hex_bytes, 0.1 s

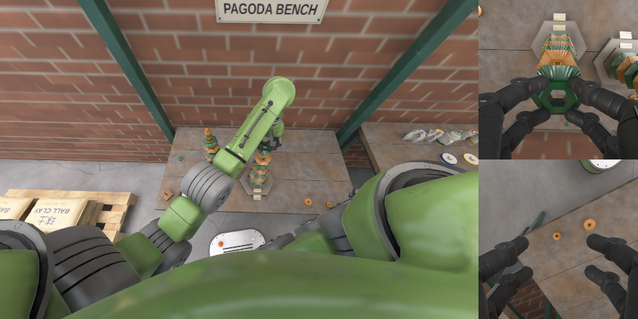R 478 630 144, 0 100 0, -89 0 46, 57, tips 18 -37 146, 18 36 147, -18 36 146, -18 -36 147. L 109 542 370, 1 100 1, -100 1 3, 16, tips 19 16 146, 18 -16 145, -18 -15 145, -18 15 145. Base. Camera 950, 0 87 49, 100 0 0

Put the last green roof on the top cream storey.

7F47FC8077FE8088008B88008008008008008008008008008008008007F67F6805800800800FCC8008008008008008008008008008008008008047FC7FF
